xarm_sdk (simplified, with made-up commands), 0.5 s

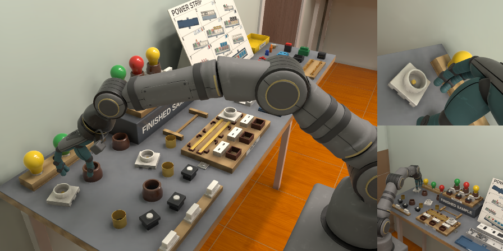R 626 253 58, -1 0 -100, 93 36 -1, 47, tips 13 9 105, 20 69 106, 5 69 106. Base. Camera 92 645 578, 44 -71 -54, -85 -52 0
arm.set_servo_cartesian([626.0, 253.2, 57.8, -179.4, 0.0, 110.8])
arm.set_gripper_position(498)
arm.move_thumb(12.6, 9.1, 104.6)
arm.move_index(19.8, 69.0, 105.5)
arm.move_middle(5.0, 68.8, 105.6)
base.move(0.0, 0.0, 0.0)

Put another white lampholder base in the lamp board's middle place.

arm.set_servo_cartesian([640.0, 292.1, 47.7, -179.9, 0.0, 112.8])
arm.set_gripper_position(500)
arm.move_thumb(12.5, 9.1, 104.6)
arm.move_index(20.0, 69.7, 105.5)
base.move(0.1, 0.0, 0.0)
